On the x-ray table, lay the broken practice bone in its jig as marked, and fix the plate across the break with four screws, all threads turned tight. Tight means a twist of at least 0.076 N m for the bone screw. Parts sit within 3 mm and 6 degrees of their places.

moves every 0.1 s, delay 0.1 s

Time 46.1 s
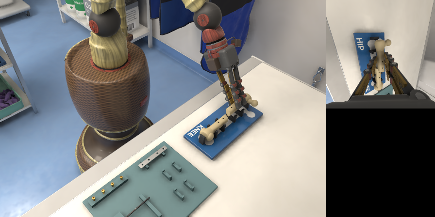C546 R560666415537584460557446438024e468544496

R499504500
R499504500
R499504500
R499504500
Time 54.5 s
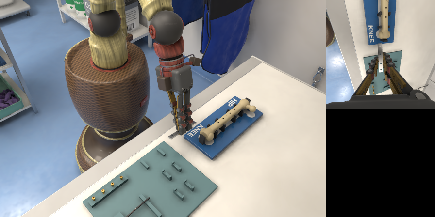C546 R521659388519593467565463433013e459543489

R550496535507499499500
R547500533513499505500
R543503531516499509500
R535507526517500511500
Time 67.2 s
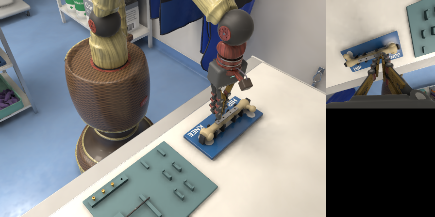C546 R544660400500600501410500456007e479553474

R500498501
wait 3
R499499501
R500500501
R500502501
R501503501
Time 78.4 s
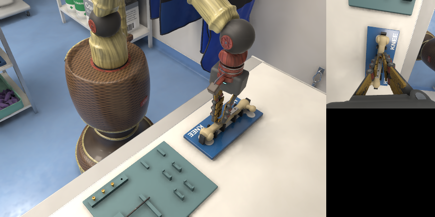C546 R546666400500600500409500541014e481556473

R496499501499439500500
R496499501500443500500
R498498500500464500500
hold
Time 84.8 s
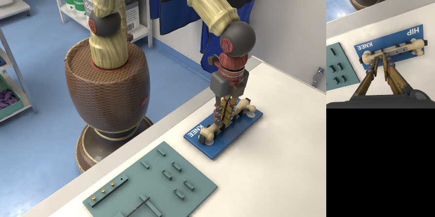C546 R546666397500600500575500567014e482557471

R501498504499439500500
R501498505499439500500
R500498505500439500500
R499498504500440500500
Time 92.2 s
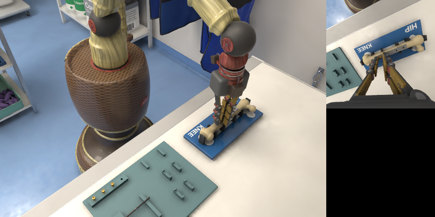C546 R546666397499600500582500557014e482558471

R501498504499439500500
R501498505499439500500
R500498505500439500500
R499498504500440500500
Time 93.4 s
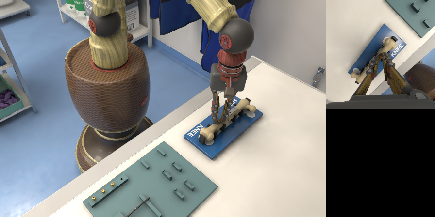C546 R545666400499600501401500487014e480556473

R499499501500476500500
R499500501
Re504496497
R499500501
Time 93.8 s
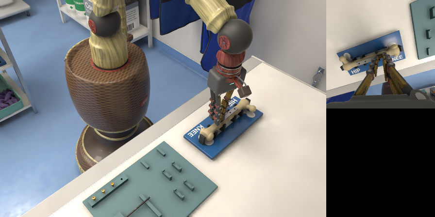C546 R544666400499600501410500456014e480556473

hold
R499501501
hold
hold
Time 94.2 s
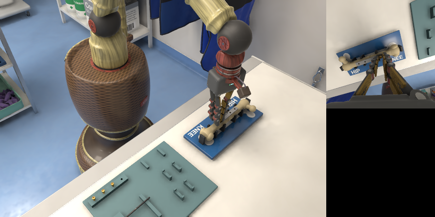C546 R544667400500600501410500456014e480556473

R500498500
R500497500500500500486
Re503497498
R499497501
hold
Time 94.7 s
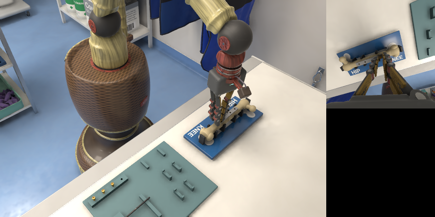C546 R544666400500600501410500456011e481555473

hold
hold
hold
hold
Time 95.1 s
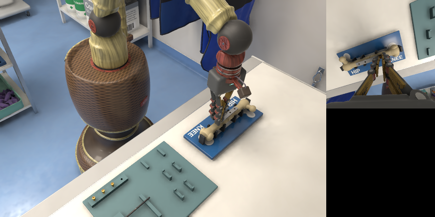C546 R544666400499600501410500456007e481555473

R500498501499504500500
R501498502499525500500
R502498502500547500500
R503498501500558499500
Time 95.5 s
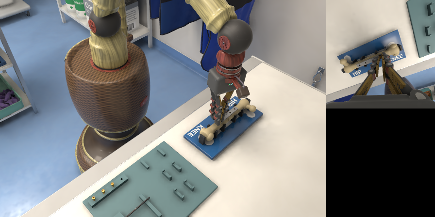C546 R545666400499600500402499479007e481555473

R503498500500560499500
R502498500500560500500
R502498499500561500500
R502498499500561499500
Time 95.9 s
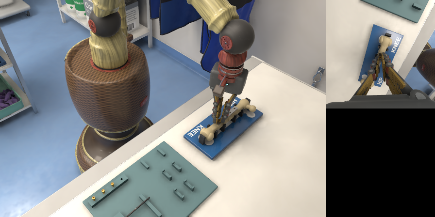C546 R546666400499600500421499561007e482556472

R501498498500561499500
R500498498500560500500
R500498498500560500500
R499498498500561500500
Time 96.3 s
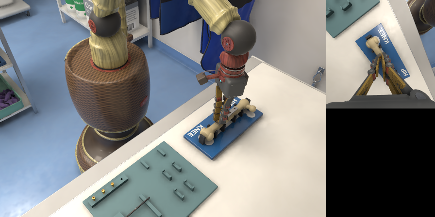C546 R547666398499600500498500600007e482557472

R498498498500561499500
R497498498500561499500
R497498499500560500500
R497498499500560500500
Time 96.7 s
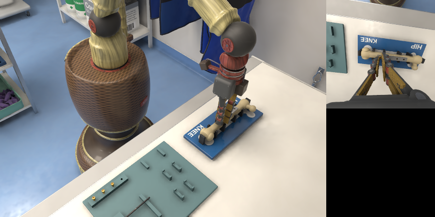C546 R546666397500600500576500565007e482557471

R497499500500561500500
R496498501500561499500
R496498501500561499500
R496498502500561500500
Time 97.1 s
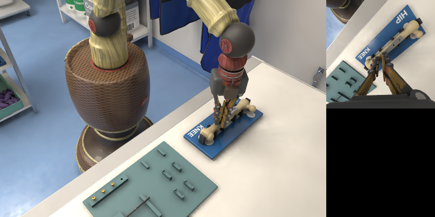C546 R545666397500600500598500482007e481557471

R497498503500560500500
R497498504500560500500
R497498504500561500500
R498498504500561500500
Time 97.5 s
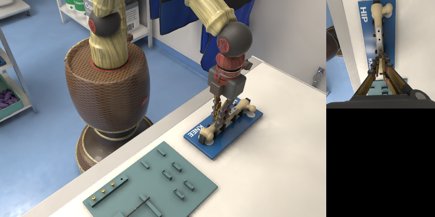C546 R544667398499600500548501412007e480556472

R499498504500561499500
R500498504500560499500
R500498504500556500510
R500498503500536500507
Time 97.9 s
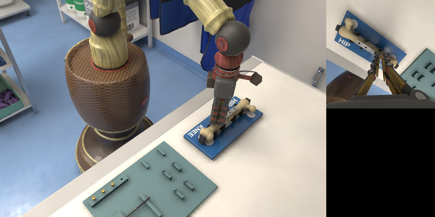C546 R544667399500600500473500404007e480556473

R500498502500514500500
hold
hold
hold
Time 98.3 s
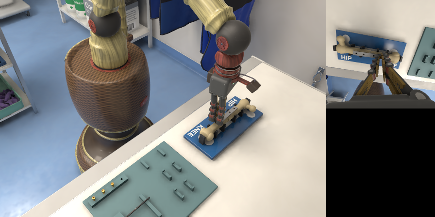C546 R544667399500600500444500417007e480556473

hold
hold
hold
hold
R499498501500496500500
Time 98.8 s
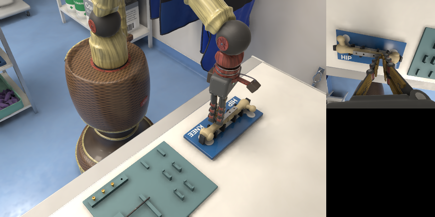C546 R544666399500600500444500417014e480556473

R499498500500476500500
R499498498500454500500
R499498498500443500500
R499498498499441500500
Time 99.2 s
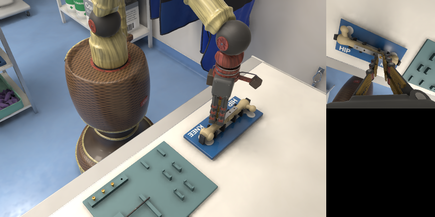C546 R544666398500600501485500401014e480556472

R500498498499441500500
R501498498500441500500
R502499498500440501500
R502499499500440500500
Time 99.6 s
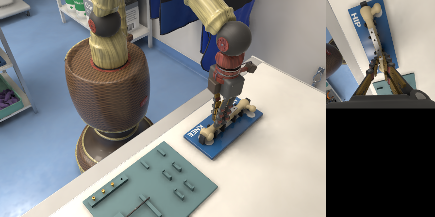C546 R544666397500600501566501425014e481557471

R502498500500441500500
R502498500499441500500
R502498501499440500500
R502498502500444500500
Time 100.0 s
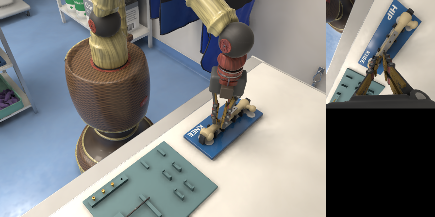C546 R545666397500600500600500491014e481557471

R502498502500465500500
R501499501500487500500
Re504498497
R499498501
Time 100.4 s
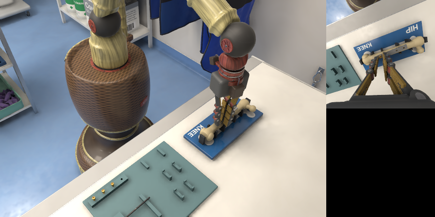C546 R546666397500600500590500543014e482557471

hold
hold
hold
hold
R499498501500500500486
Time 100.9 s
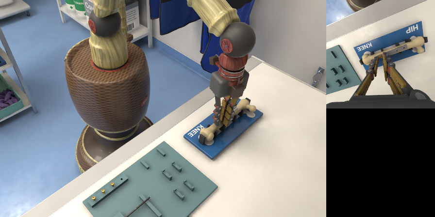C546 R546666397500600501590500543014e482557471

hold
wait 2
R500499502
hold
hold
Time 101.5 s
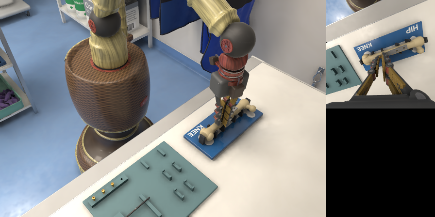C546 R546666397500600501590500543007e482557471

R499498501
hold
hold
R498498501499511500500
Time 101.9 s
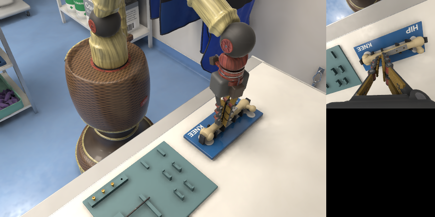C546 R546666397500600501590500543006e482557471

R497498501500532500500
R497499501500547500500
R497499501500553500500
R497499502500553500500
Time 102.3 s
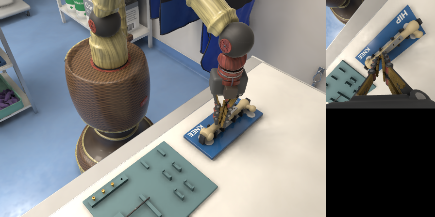C546 R545666397500600500599500485006e481557471

R497499502500553500500
R497499503500553500500
R497499503500553499500
R498499503500553499500
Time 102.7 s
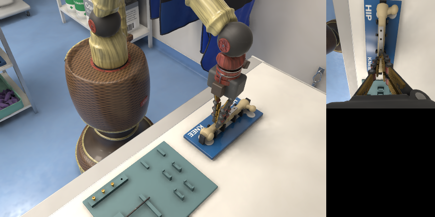C546 R544666397500600500560500420006e481556472

R498499503500553500500
R499499503500548500500
R499499503500538500500
R500499503500530500500
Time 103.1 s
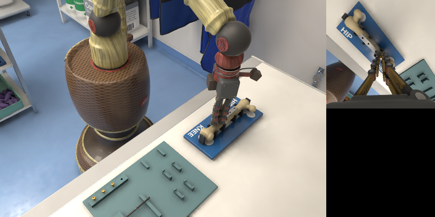C546 R543667398499600500502500400006e480556472

R500499502500527500500
R500499502500527499500
R500499502500528499500
R500499502500522500500
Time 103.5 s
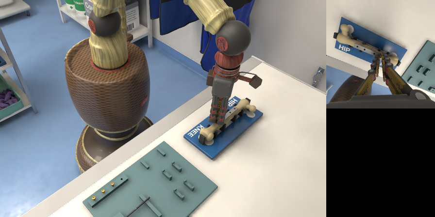C546 R543667399500600500458500409006e480556473

R500499501500511500500
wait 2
R500499501500500500510
R500499501500500500507
hold
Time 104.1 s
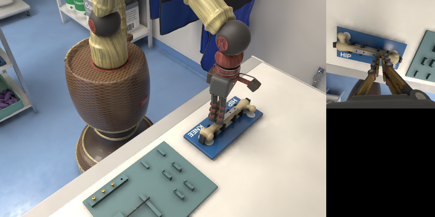C546 R544667399499600501449500414006e480556473

hold
hold
hold
hold
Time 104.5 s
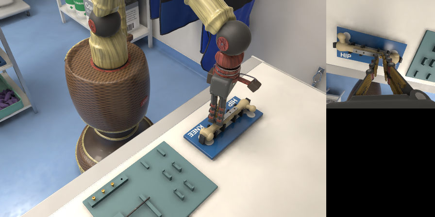C546 R544667399499600501449500414016e480556473

hold
hold
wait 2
R499496501
R499492500499498500504
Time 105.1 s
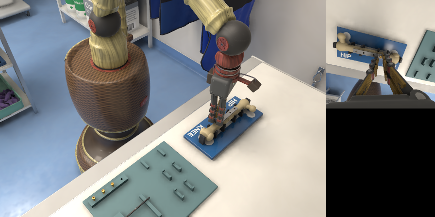C546 R544667399499600501449500414014e480556473

R495487497497492498500
R489483493494484497500
R479482487490472496500
R473483482485461496500
